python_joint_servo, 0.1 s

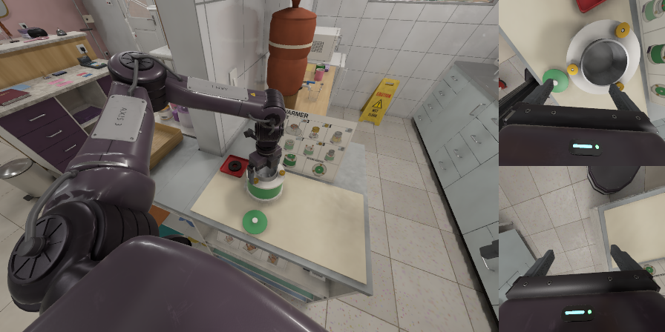R joints 147 55 -141 103 -84 28 126, 458 -353 336, 0 0 -100, 0 100 0, 110. L joints 110 43 -119 100 -72 11 35, 497 226 188, 1 0 -100, 94 -33 1, 109. Torso joints 844. Base. Head 34 48. Camera 122 43 693, 55 37 -74, 55 -83 0
right.servo_j([2.572, 0.953, -2.461, 1.797, -1.458, 0.495, 2.196])
right.gripper.move(0.110)
left.servo_j([1.913, 0.757, -2.080, 1.743, -1.258, 0.184, 0.617])
left.gripper.move(0.109)
torso.move(0.844)
base.move(0.000, 0.000, 0.000)
head.move(0.586, 0.837)

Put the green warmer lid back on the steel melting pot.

right.servo_j([2.572, 0.949, -2.460, 1.793, -1.459, 0.497, 2.194])
left.servo_j([1.892, 0.819, -2.069, 1.945, -1.250, 0.106, 1.037])
left.gripper.move(0.073)
torso.move(0.842)
